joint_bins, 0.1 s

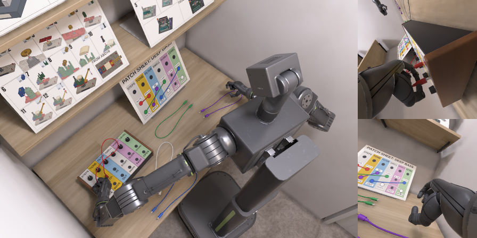R joints -31 41 -5 116 9 -1 44, 408 -239 927, 52 43 -74, 82 -1 58, 13, tips 14 22 90, 14 57 92, 5 36 62, -9 34 55, -18 32 50. L joints 23 78 -101 60 65 73 -54, 344 581 889, 90 30 -32, -33 94 -6, 2, tips 15 -28 90, 18 -47 91, 6 -38 53, -9 -36 47, -18 -36 43. Torso joints 842. Base. Camera -176 562 2187, 39 -32 -86, -56 -83 6

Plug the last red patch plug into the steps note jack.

128 128 128 128 128 128 128 40 128 128 128 128 128 128 128 128 128 128 128 128 128 128 128 128 128 128 128 128 128 128 2 129 126 127 129 129 127 128 128 128 128 128 128 128 128 128 128 128 128 128
